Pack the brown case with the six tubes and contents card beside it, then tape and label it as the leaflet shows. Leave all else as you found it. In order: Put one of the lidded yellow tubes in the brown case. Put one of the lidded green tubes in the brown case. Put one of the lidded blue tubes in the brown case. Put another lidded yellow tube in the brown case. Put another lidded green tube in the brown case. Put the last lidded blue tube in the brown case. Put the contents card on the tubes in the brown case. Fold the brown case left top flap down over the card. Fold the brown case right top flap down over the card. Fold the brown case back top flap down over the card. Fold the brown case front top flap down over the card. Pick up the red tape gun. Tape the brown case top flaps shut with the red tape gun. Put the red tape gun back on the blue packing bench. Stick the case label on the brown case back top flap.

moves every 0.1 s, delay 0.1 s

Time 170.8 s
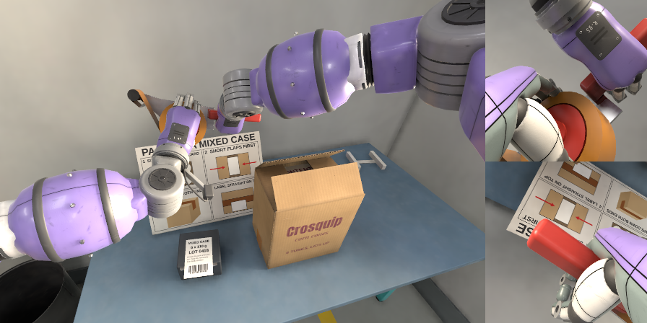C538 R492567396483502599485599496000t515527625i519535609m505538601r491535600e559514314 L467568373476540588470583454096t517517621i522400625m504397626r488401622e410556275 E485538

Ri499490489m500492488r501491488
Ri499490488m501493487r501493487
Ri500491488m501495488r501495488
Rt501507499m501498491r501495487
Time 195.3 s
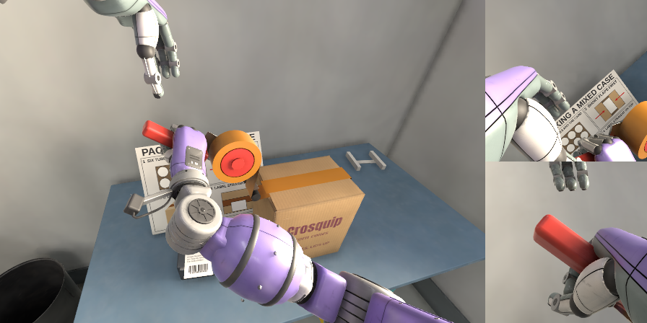C538 R459571354447538575530425559000t523537624i521537594m506536569r491537569e545599284 L469531344509600502499502400068t515495625i521412626m504412625r488411622e410514275 E485538

R484525496503499485500e495501500
R487525496503499485500e497500500
R489528497503500485500e497500500
R490527497503500486500e496500500
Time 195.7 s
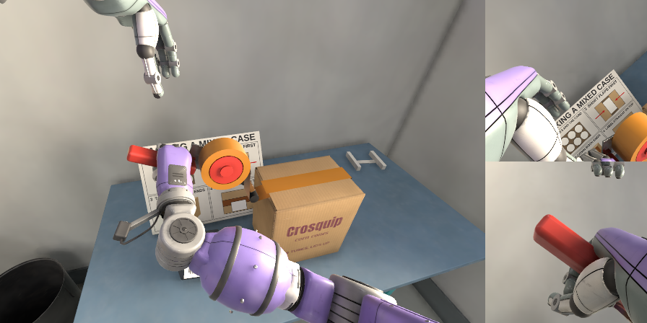C538 R453583353455544578514417555000t523537624i521537594m506536569r491537569e543600283 L469531344509600502499503400068t515495625i521412626m504412625r488411622e410514275 E485538

R491525497502500486500e496500500
R492521497502500488500e496499500
R495511498501500492500
hold
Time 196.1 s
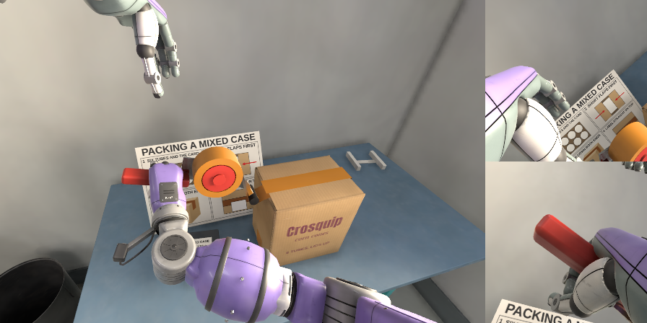C538 R450591352461547579503414552000t523537624i521537594m506536569r491537569e541600283 L469531344509600502499503400068t515495625i521412626m504412625r488411622e410514275 E485538

R500500500
hold
L501502500
L509508500502500500500
L519517501505501500500
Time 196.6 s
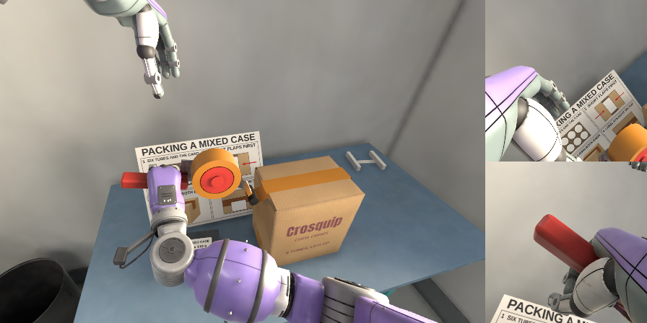C538 R450592352461547579502415552000t523537624i521537594m506536569r491536569e541600283 L470532344509600503499504400068t515495625i521412626m504412625r488411622e410515276 E485538

R501500499500500498500 L530527501508501501500
L538535501510500501500
L542537502510500501500
R500499500 L545539503510501500500
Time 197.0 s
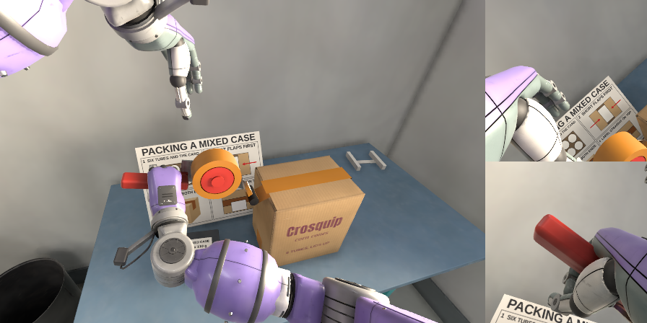C538 R450592352461547579502415552000t523537624i521537594m506536569r491536569e541600283 L483543345507599514498515401068t515495625i521412626m504412625r488411622e415521280 E485538

L544538504508504501500
L544538505506507502500e527517516
L544536507504508503500e528515514
L544536508503509503500e532516513
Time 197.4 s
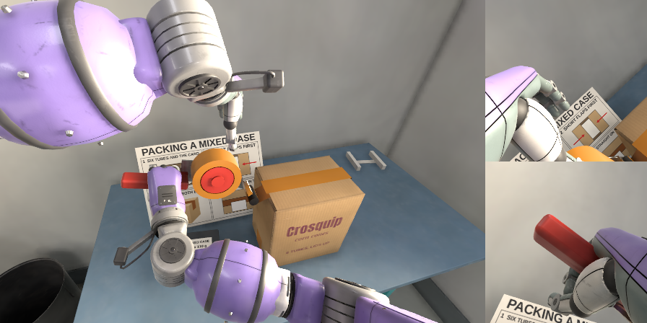C538 R450592352462547579501415552000t523537624i521537594m506536569r491536569e541600283 L503561348506597524490525404068t515495625i521412626m504412625r488411622e426528287 E485538

L546536510502512504500e534517512
L544535511500514504500e534517510
L544535513497516504500e534517508
L542534513497517504500e536515506
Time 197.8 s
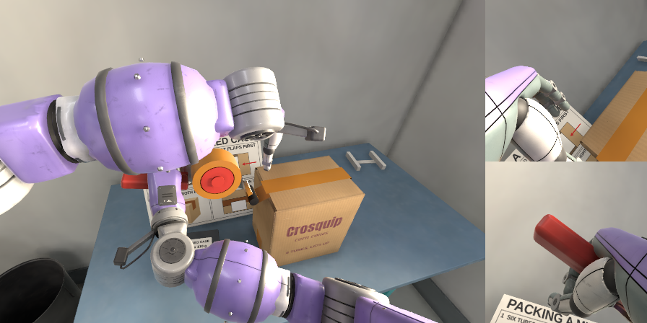C538 R450592352462547579502415552000t523537624i521537594m506536569r491536569e541600283 L520574352505597524473524407068t515495625i521412626m504412625r488411622e441535291 E485538

L533540510497514503500e529520503
L521543507498509501500e520524501
L508539504499504500500e509528498
L501532501e503529496
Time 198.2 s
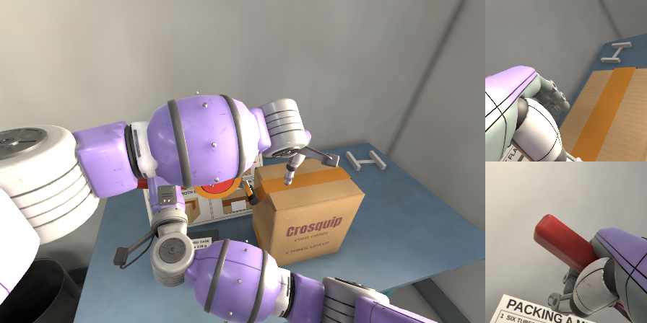C538 R450592352461547579502415552000t523537624i521537594m506536569r491536569e541600283 L532590355505598518457519412068t515495625i521412626m504412625r488411622e450544292 E485538

L499524500
L499523499
L500513500
hold
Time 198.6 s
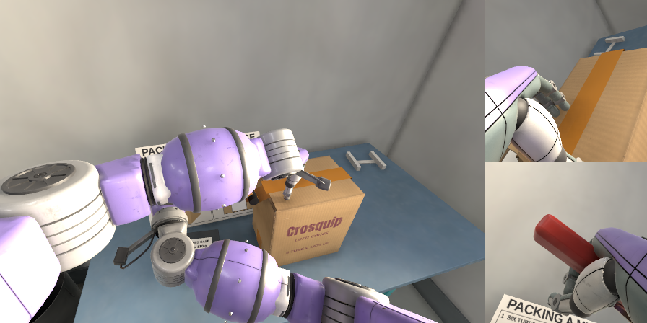C538 R450592352461547579502414552000t523537624i521537594m506536569r491536569e541600283 L532599356505598519456519412068t515495625i521412626m504412625r488411622e451550291 E485538

Lt501500500
hold
hold
R504498502501500498500
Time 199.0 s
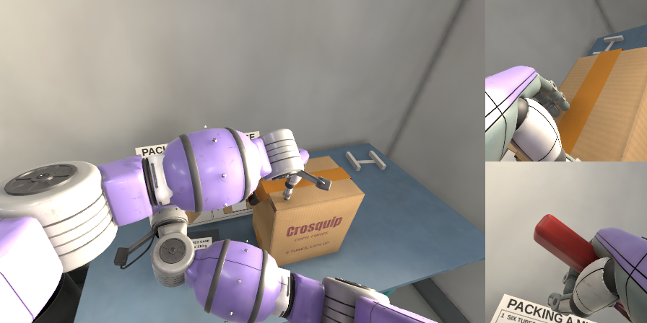C538 R450592352461547579501415552000t523537624i521537594m506536569r491536569e541600283 L532599356505598518456518412068t514495624i521412626m504412625r488411622e451550291 E485538

R508498504 Lt502500500
R510498506501501498500
R510498505
R510498505501500498500
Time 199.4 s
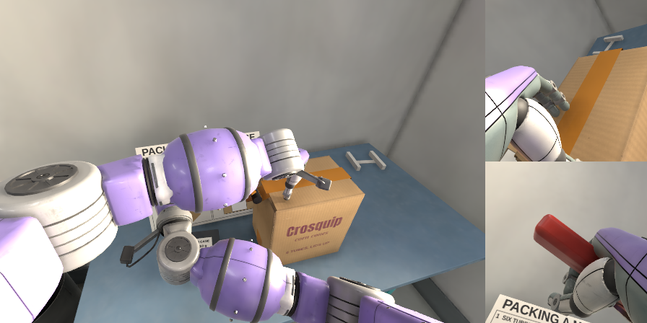C538 R453592353462546580502414550000t523537624i521537594m506536569r491536569e544600283 L532599356505598518456518412068t514495624i521412626m504412625r488411622e451550291 E485538

R511499506502500498500
R511498506
R510500505501501498500 Lt502501501
R507507504t503515496 Lt502501501
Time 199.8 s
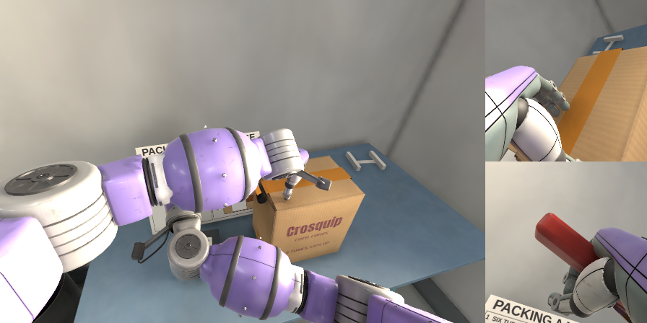C538 R457591355462544581502413549000t523537624i521538594m506536569r492535569e548600284 L532599356505598518456518412068t515494624i521412626m504412625r488411622e452550291 E485538

R505515503
R504519502t502515496e503501499 Lt502501500
R503520502e503501500
R504521502t501516495e502501499
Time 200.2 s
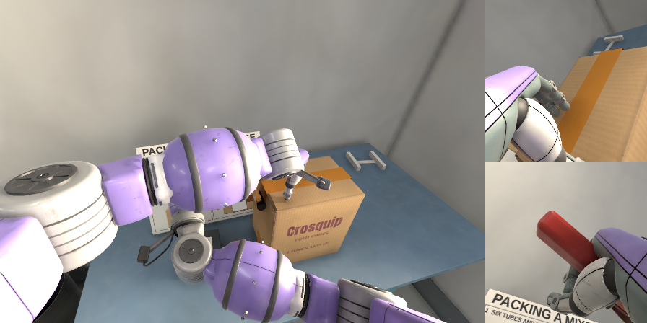C538 R458597355462544582503413548000t524536625i521538594m506536569r492535569e548601282 L532599356505598518456518412068t515494624i521412626m504412625r488411622e452550292 E485538

R503521502e502501498 Lt502502500
R503519502e501501499
R502518502e500501499
R494512500e493500499
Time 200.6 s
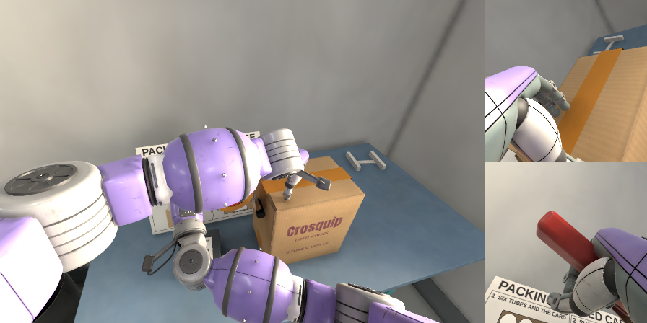C538 R457605355463544582503413548000t523537624i521538594m506536569r492535569e547601281 L532599356505598518456518412068t515495624i521412626m504412625r488411622e452550291 E485538

R484504497e484499500
R474499493e477498500
R469499492t502516495e472498499
R465496491e468496498
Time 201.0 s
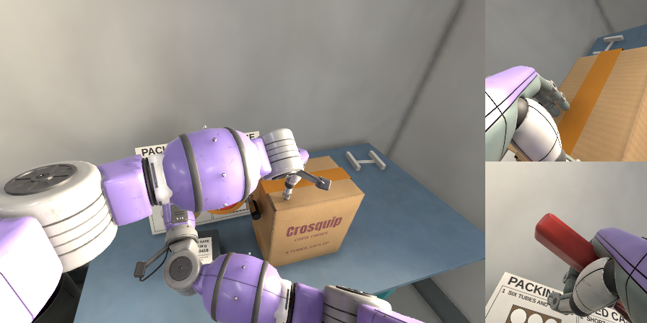C538 R448607353463544582502412548000t523537624i521538594m506536569r491536569e538601280 L532599356505598518456518412068t515495624i521412626m504412625r488411622e451550291 E485538

R462494490t501516495e464493499
R458492489e462486505 Lt503501501
R457492489t502516495e461479510
R464493491e467479510
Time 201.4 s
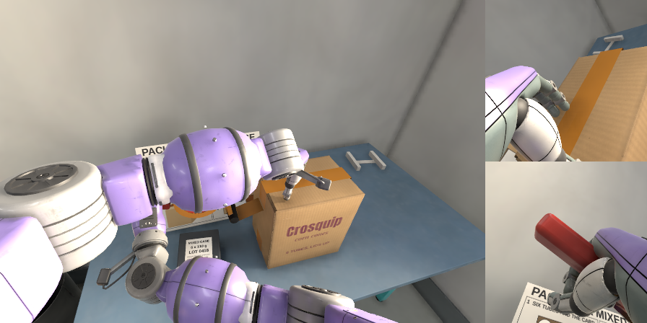C538 R433604350463544582502412548000t523537624i521538594m506536569r491536569e522595282 L532599356505598518456518412068t515495624i521412626m504412625r488411622e451550291 E485538

R476495495e477484507
R488498498e488492504
Re496497502 Lt502501500
R500500500
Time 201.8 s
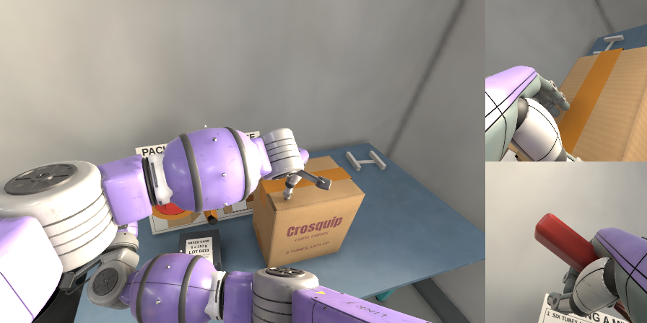C538 R424603347463544582502412548000t523537624i521538594m506536569r491536569e515591283 L532599356505598518456518412068t515495625i521412626m504412625r488411622e452550291 E485538

hold
L499505500t503505500i500496499m500495500r500496500
L499496500t503512500i500490500m500490501r500490500
R502499502500500497500 L499484501t503520497i500487499m500485500r500485500
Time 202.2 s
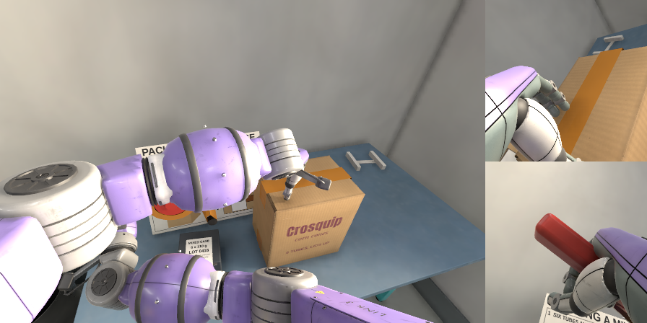C538 R424603347463544582502412548000t523537624i521538594m506536569r491536569e515591283 L532599356505598518456518412070t516495625i521409625m504409625r488409622e451550291 E485538

R508498507500499492500e510497511 L498466501t501523495i500484497m500483499r500486498
R515498513500499486500e520494520 L493455500502499500500t498516493i500484494m500483495r500484495
R520499518500498481500e525495519 L482459499507497501500t497512493i500483491m500483491r500488494
R522500520500498479500e526496517 L471466498512496503500t498508494i500487492m500488492r500486492
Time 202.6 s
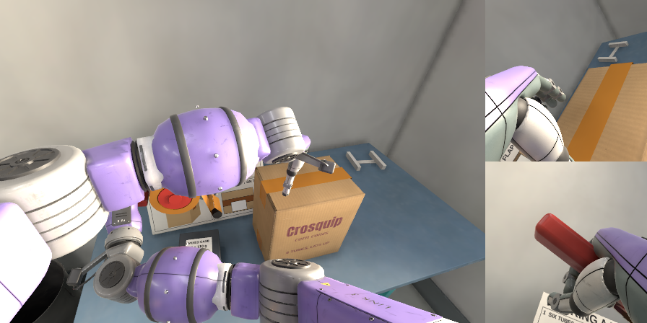C538 R430603352469549581488413548000t523537624i521538594m506536569r491536569e522590289 L528583356504597522458522412096t516523618i521387620m504386621r488388618e446542292 E485538

R523498521500498479500e526494517 L462470498516494504500t501506496
R522499520500498479500e524492518 L458475498517494504500t499503497m500497498
R522498521500498479500e522490518 L456476498517493503500t499501498
R523499522500498478500e521487518 L455476498517493504500
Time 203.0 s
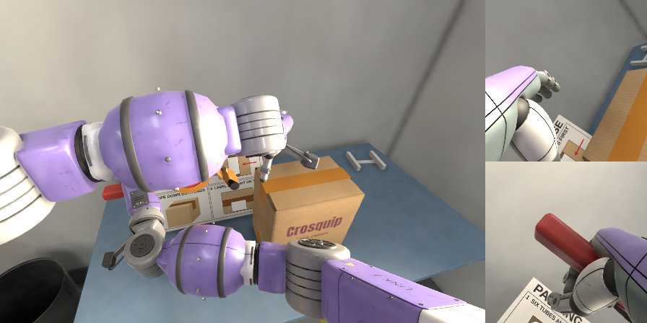C538 R438603360480555581466418547000t523537624i521538594m506536569r491536569e532587296 L514573356498590543463539416096t515528614i521379615m504379616r487379612e431538289 E485538

R522499521500498479500e519486517 L456477499517493504500
R522499521500498479500e518484516 L456476499517494504500t501500500
R523499520500499479500e517484515 L456477499516494504500
R522498520500499480500e515482514 L457477499516493504500
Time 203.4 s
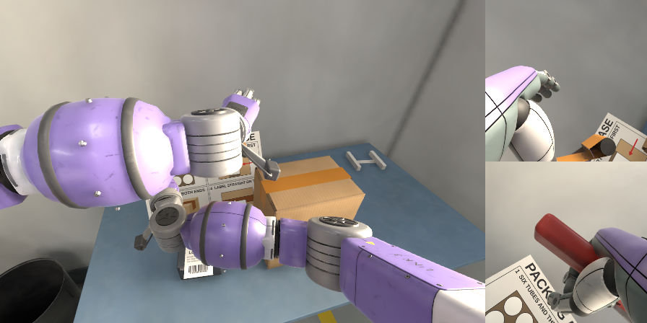C538 R449602370496558581440433545000t523537624i521538594m506536569r491536569e540581302 L493560356488575565468559426096t515527614i521379615m504379616r487379612e418536283 E485538

R523499521500498479500e514481514 L456477499517493504500
R522499521500498479500e513480513 L457477500517493504500
R522499520500498479500e511480513 L456478500517493504500
R522498520500499480500e510479512 L457478500516493504500
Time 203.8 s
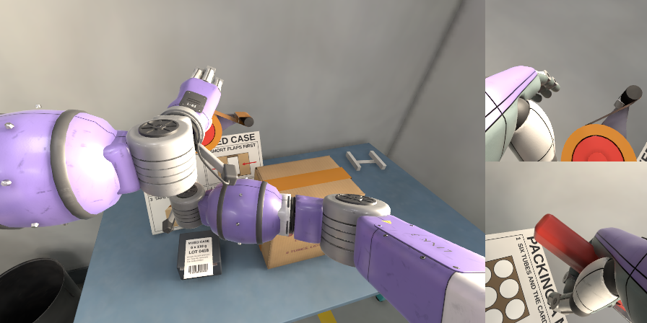C538 R458602377508557582425450543000t523537624i521538594m506536569r491536569e545573308 L476551356478559578471572437096t515527614i521379615m504379616r487379612e407536276 E485538

R522496520500498480500e509478511 L457478499516493504500
R521494519500498480500e507478510 L461479500516494504500
R520493518500498480500t503516495e506478510 L468483500513495503500
R518492516501498481500t502516495e505479509 L479490500508497502500
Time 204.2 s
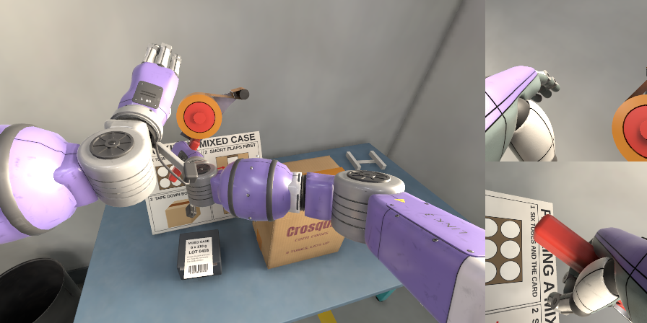C538 R468600386522552583413473540000t523537624i521538594m506536569r491537569e548565312 L459541357468538587472584453096t515527614i521379615m504379616r487379612e398537269 E485538

R517491515501496481500t501516495e505479508 L489494500504498501500
R516490513501495481500r500503497e505479506
R515491512502495482500e505480506
R514490512502495482500t502516495e504479506
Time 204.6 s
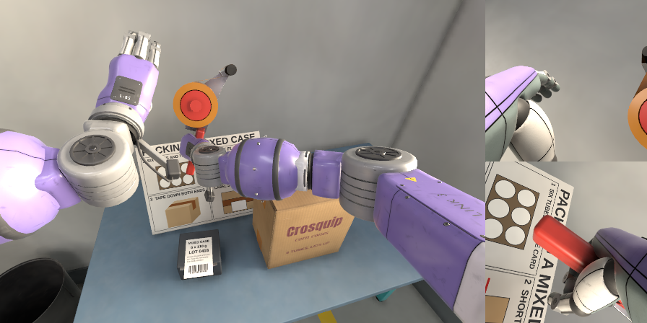C538 R475597392530543585406497535000t523537624i521538594m506536569r491537569e550557315 L454539357466533588472586457096t515527614i521379615m504379616r487379612e397537267 E485538

R514490511502495481500e504480505
R514486512502495482500e504479504
R514487511502495482500e504479503
R514486510501495482500e503479503
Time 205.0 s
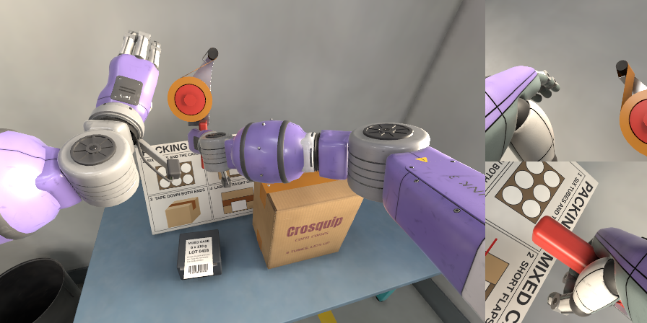C538 R482591398534529590407525527000t523537624i521538594m506536569r491537569e552548316 L455539356466533588472586457096t515527614i521379615m504379616r487379612e397537267 E485538

R513485510501495482500e502479502
R513484510502495482500e502479502
R511484509502495483500t503516495e501479501
R511484508501495483500t502516495r500503497e501480501
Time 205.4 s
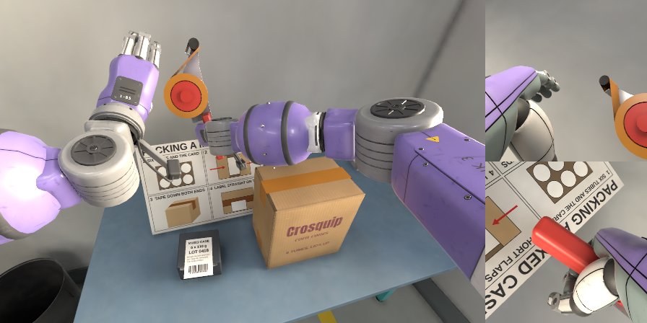C538 R487585402533517593415548521000t523537624i521538594m506536569r491538569e552540317 L455539356466534588472586456096t515527614i521379615m504379616r487379612e397537267 E485538

R510482508501495483500e500480500
R510484507501494482500e500481500
R509481507502493483500e502481499
R509481507503492485500t503516495r500503497e504482499
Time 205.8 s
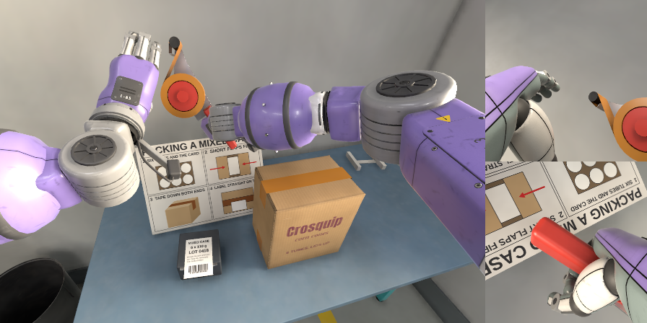C538 R491577405527506596430569516000t523537624i521538594m505536569r491538569e552532318 L455539356466534588472586456096t515527614i521379615m504379616r487379612e397537267 E485538

R508480506503491486500e506481498
R507479505503491485500e507481497
R507477505503490486500e508481497
R506478504502490486500e507479496
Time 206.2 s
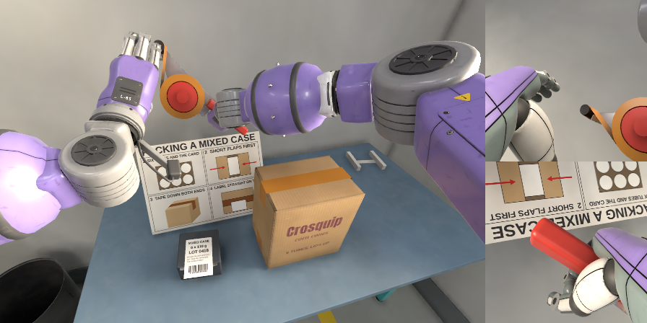C538 R493570408516496599443582512000t524537624i521538594m505537569r491538569e554525317 L455539357466534588472586456096t515527614i521379615m504379616r487379612e397537267 E485538

R506477504502490487500e506479496
R504476503503490486500e504480496
R504475503503491486500e505482495
R504475503503490486500e506485496
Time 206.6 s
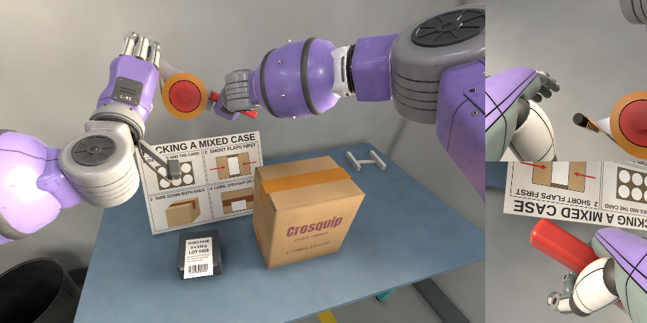C538 R495559409498489599464593510000t524537624i521538594m505537569r491539569e556517315 L455539357466534588472586457096t515527614i521379615m504379616r487379612e397537267 E485538

R504476503502490487500e509489496
R504477502502490487500e508490497
R503476502502491487500e508491496
R502480502502492489500t504516495i500493493e505494498
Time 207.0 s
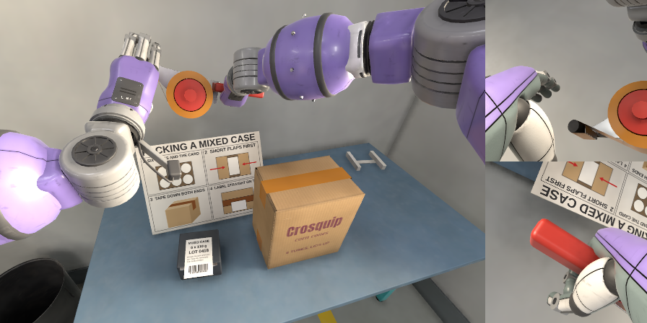C538 R496550410483486598481598510000t524537624i521538594m505537569r491539569e559512313 L455539356466534588472586456096t515527614i521379615m504379616r487379612e397537267 E485538

R501486501501495494500t505516495i500494493e505497498
Rt506516495e502500500
Ri500495493
Ri500495493
